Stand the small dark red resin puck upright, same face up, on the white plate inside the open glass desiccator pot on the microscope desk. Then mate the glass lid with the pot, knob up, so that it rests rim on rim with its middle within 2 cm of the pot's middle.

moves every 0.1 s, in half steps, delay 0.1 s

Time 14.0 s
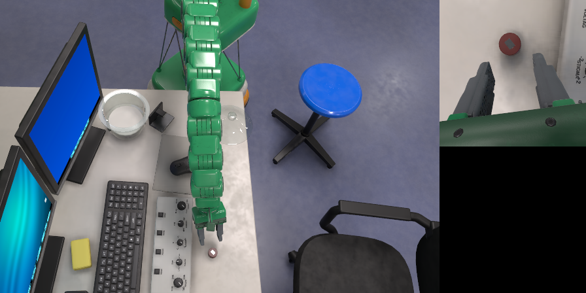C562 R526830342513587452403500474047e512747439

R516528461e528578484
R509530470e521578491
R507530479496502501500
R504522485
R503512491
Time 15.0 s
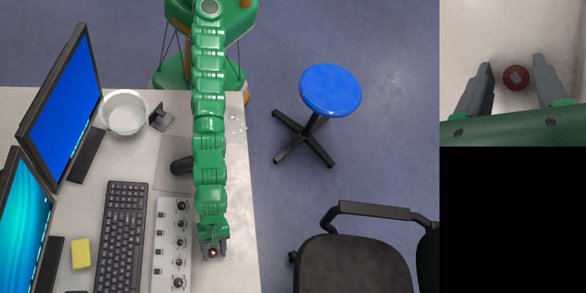C562 R529837333513585450403500475047e518772434

R500500500500500500460
R500500500500500500460
R500500500500500500471
hold
hold
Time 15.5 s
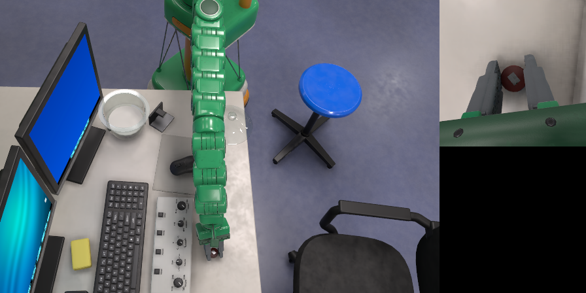C562 R529837333513585450403500475029e518773434

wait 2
R500490502
R500476502
R497452505
R491432509
R485430519
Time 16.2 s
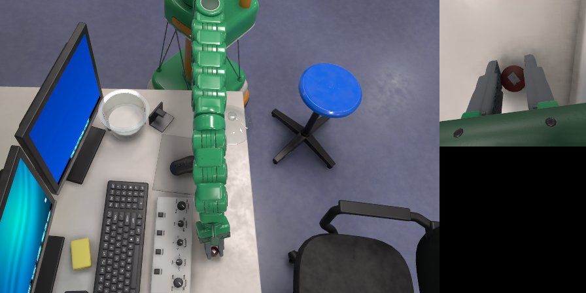C562 R529833333513585449403500475029e518765435

R480434525502502500500
R476438530
R471442537502504500500
R464450542502506500500
R461454549
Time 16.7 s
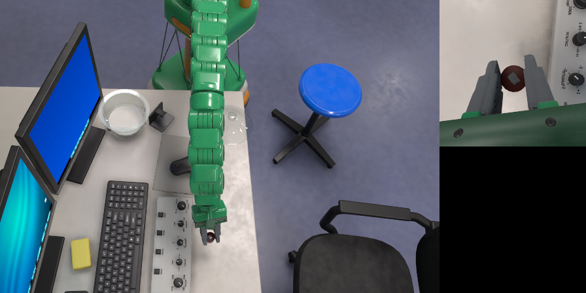C562 R524816340512585448403500477029e514738440

R454454556502506500500
R447462565502506502500
R441468574504506501500
R434472581504508499500
R429480588504508499500
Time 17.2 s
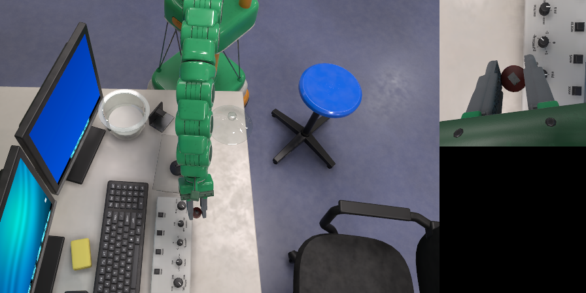C562 R512805357510585448402500482029e506716452

R427482588504508499500
R427490588504508501500
R427494588502508502500
R427498590504508499500
R425500591504508499500
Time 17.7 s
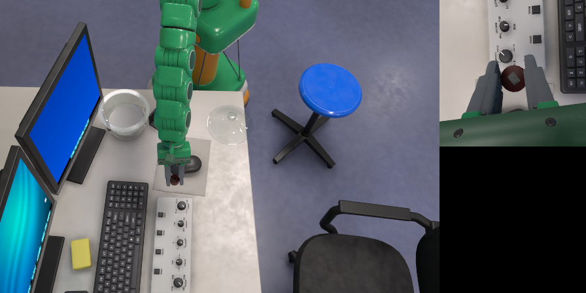C562 R493802381506585448401500490029e492701468

R425500591504508499500
R425500591502510502500
R425502591504508501500
R425500589502508500500
R425500589502508500500
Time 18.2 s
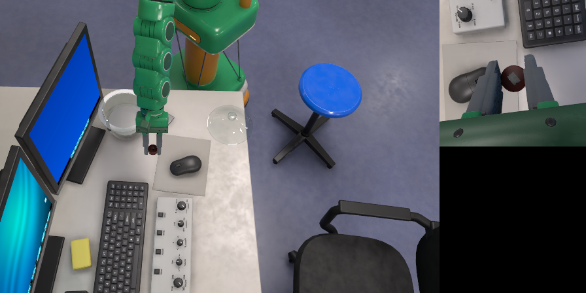C562 R474802406502585448400500497029e477693485

R425502589504508499500
R427502588504510499500
R430500582502508502500
R438500572502506502500
R449502561502506500500
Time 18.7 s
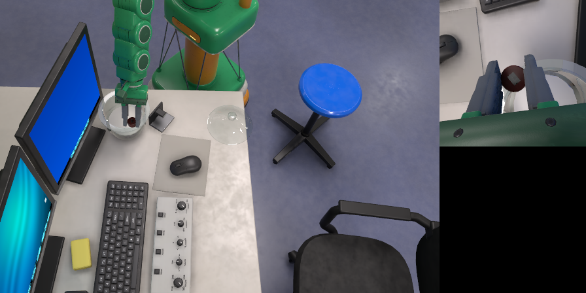C562 R456802430498586448400500504029e462689504

R460500543
R474500526
R484500515502502500500
R493500507
hold
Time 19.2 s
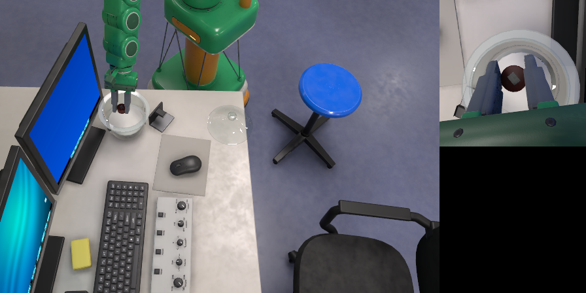C562 R448802441497586449400501507029e455688513

hold
R500508500
R500522500
R502540500
R504554497
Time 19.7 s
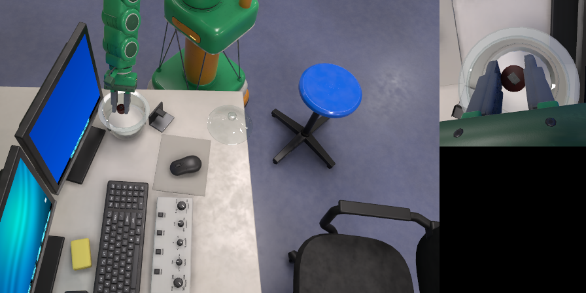C562 R447804441497586449400501507029e454689512

R504558497
R502556500500500502500
R502550502
R500540500
R498532500
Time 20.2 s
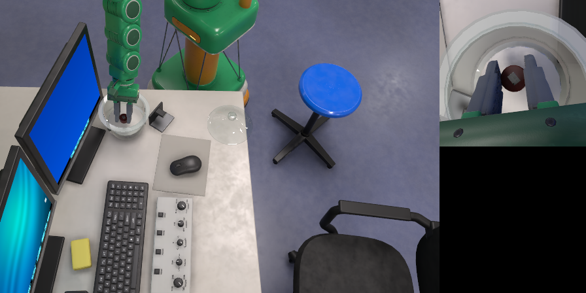C562 R448819441497586450400500507029e450701506

R500526502
R500518502
R500510500
hold
hold
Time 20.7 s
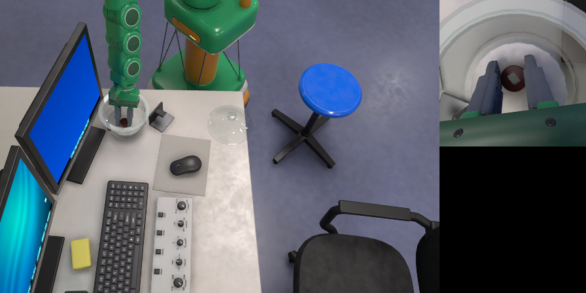C562 R448825441496586450400500508029e448706504

hold
R500500500
R500504500
R500506500
R500506500
R500500500
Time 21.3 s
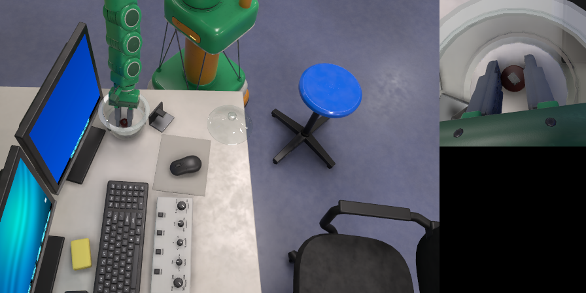C562 R448826441496586449400500508029e448707504

hold
hold
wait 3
R500500500500500500517
hold
hold
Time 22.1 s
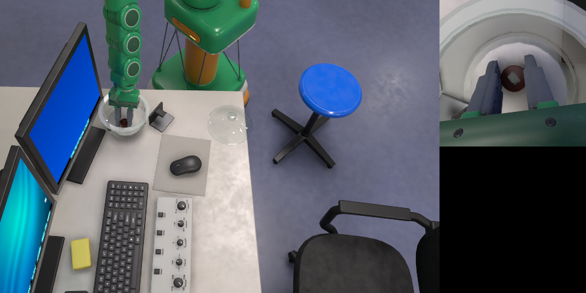C562 R448826441496586450400500508029e448707504

hold
hold
hold
R500486500
R500470502
R504444501
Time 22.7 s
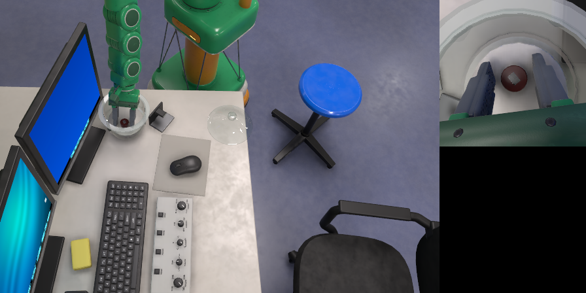C562 R448825441496586450400500507046e448706504

R510424502
R523414506
R536420511500498500500
R559448515502492500500
R580474520502486500503
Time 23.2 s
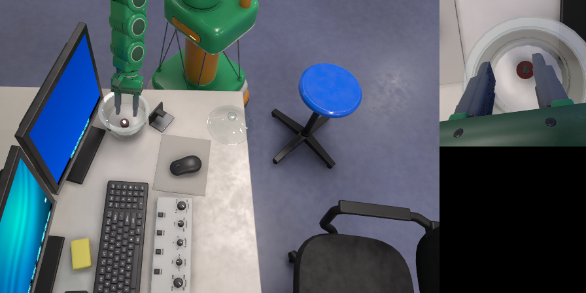C562 R453806442496586449400500507046e458690511

R599494525502480500500
R610502529502478500505
R612502531502478500500
R612500529502476500503
R614504531504476499500
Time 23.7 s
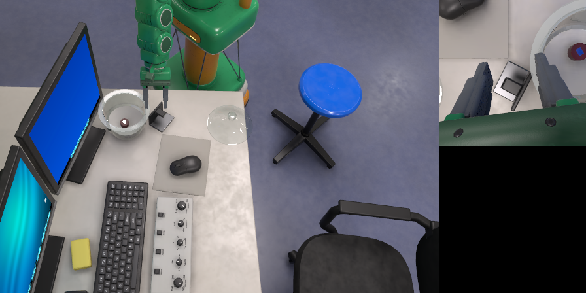C562 R479803449503587450400499491051e472685513

R614506531504476497503
R612502529502476498500
R612500529502476500503
R614502531502476500500
R610504531502478498500
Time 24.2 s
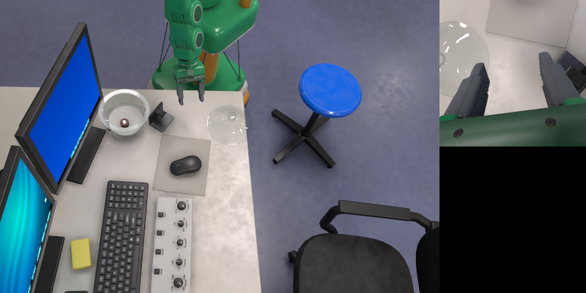C562 R508804456513588454405498470060e488683513

R585504523502484498500
R557502515502488498500
R542502510502490498500
R540502508502492500500e536498496
R542504508502494500500e548498495
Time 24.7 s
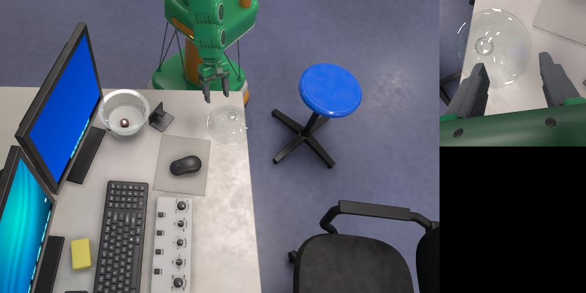C562 R529805461519588458410499457060e500683512

R543514505502494500500e543508487
R541522504500494500500
R528520500
R514514496
hold
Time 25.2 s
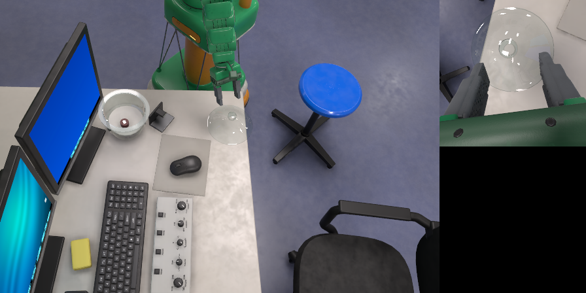C562 R539809461521589460412499453060e511686508

hold
R502508498
R507520493
R512536488e497534466
R516548485500500498500e497546458
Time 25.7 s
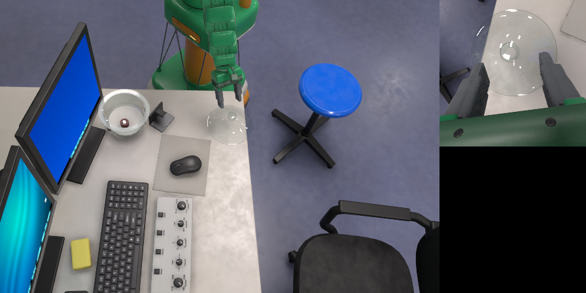C562 R540811460521589459412499453060e512688505

R516552483
R514548484
R512540486
R510530488
R507520491
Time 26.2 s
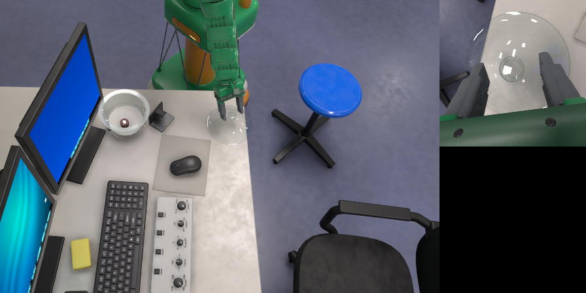C562 R544824455522589459412500453060e513700494

R503512495
hold
hold
R500500498
hold
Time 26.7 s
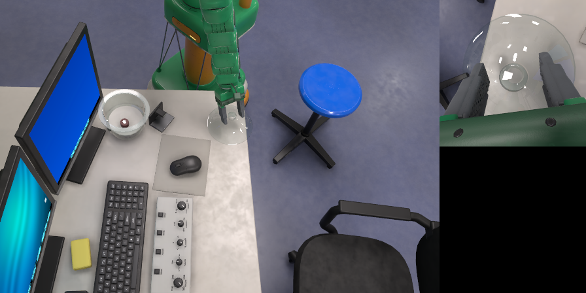C562 R545827454522589459412500453060e513703492

hold
hold
R500500500500498500460
R500500500500498500460
R500498500500500500460
R500498500500500500460
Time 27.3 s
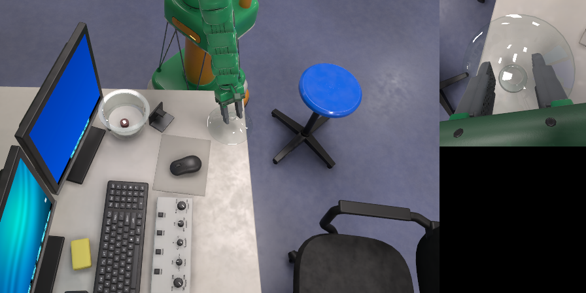C562 R545827454522589459412500452038e513703492

R500500500500500500469
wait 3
R500492500
R498482500
R496466501
R492452499500502500500
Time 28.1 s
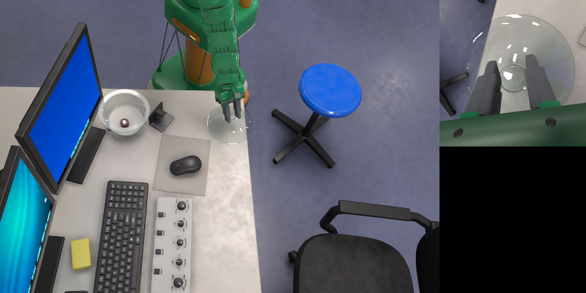C562 R545826454522589459412500452031e513702493

R483434497500504500500
R471420494500508500500
R450416494500512500500
R431418488498516500500
R415430489498518500500
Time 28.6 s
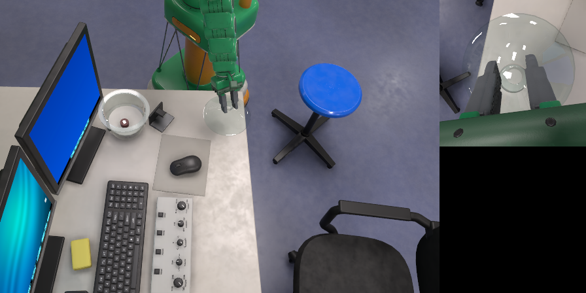C562 R538809454520589459410501457031e510687504

R407444486498518500500
R399454487500520500500
R395464488500520500500
R393474486500518500500
R391482489500518502500
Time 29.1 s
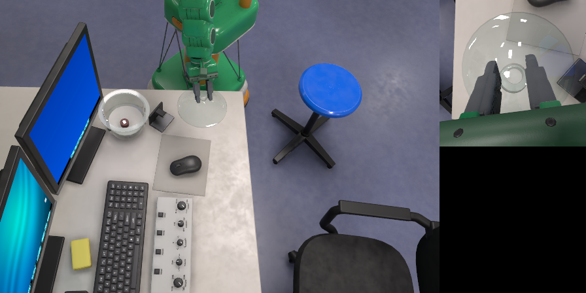C562 R513794451513589456404501473031e496676514

R389488489500520502500
R389492489500520500500
R389494487498520500500
R389496487498518502500
R391498487500518502500e441508499
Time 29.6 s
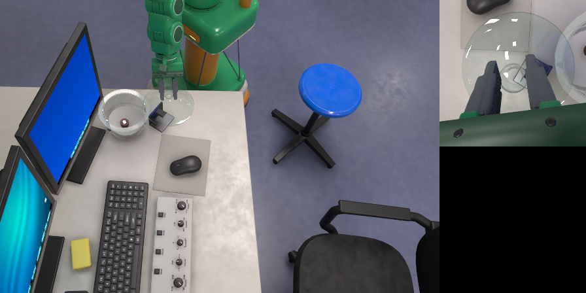C562 R484792449506589454401501489031e480676517

R393500488500518502500
R403500491498518500500
R416498493498514500500
R432498492500510502500
R446498494500508502500
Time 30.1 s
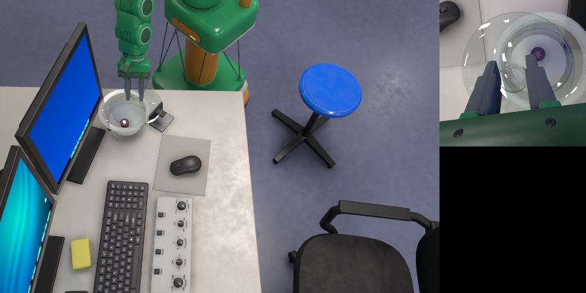C562 R457792447499589454400501504031e465678517

R465498497
R479498497
R490498498500502500500
hold
hold
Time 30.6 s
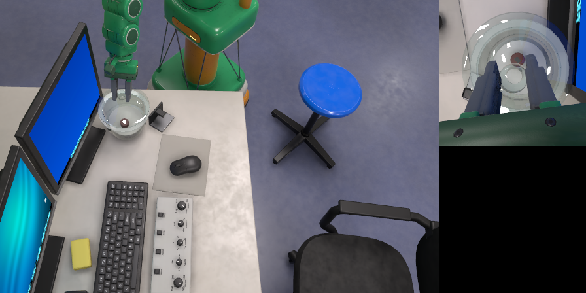C562 R449792446497589455400500508031e461679517

hold
R500502500
R500508500
R500514500
R500518500498500502500
R500518500
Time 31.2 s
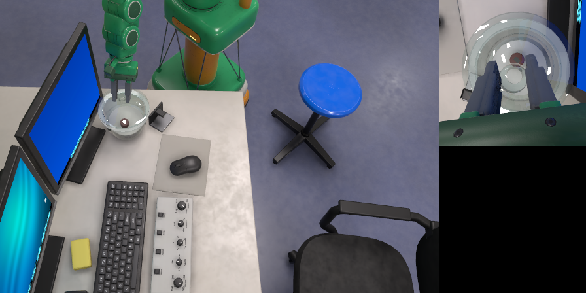C562 R449794446497589454400500508031e461680516

R502516502
R502510502
R500506502
hold
hold
